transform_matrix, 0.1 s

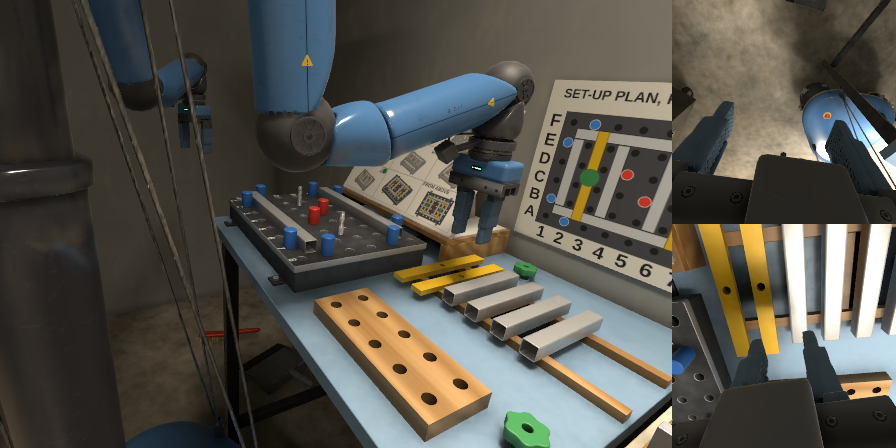R 360 -389 131, 1 1 -100, -33 -94 -1, 37. L 433 464 132, 0 0 -100, 0 -100 0, 94. Base. Camera -244 -519 331, 78 52 -34, 58 -81 9
right matrix: 0.944 -0.331 0.006 0.360 -0.331 -0.944 0.006 -0.389 0.004 -0.007 -1.000 0.131; gripper: 0.037
left matrix: 1.000 0.000 0.000 0.433 0.000 -1.000 0.000 0.464 0.000 0.000 -1.000 0.132; gripper: 0.094
base: 0.000 0.000 0.000

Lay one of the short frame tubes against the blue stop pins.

right matrix: 0.915 -0.404 -0.003 0.353 -0.404 -0.915 -0.003 -0.405 -0.001 0.004 -1.000 0.130
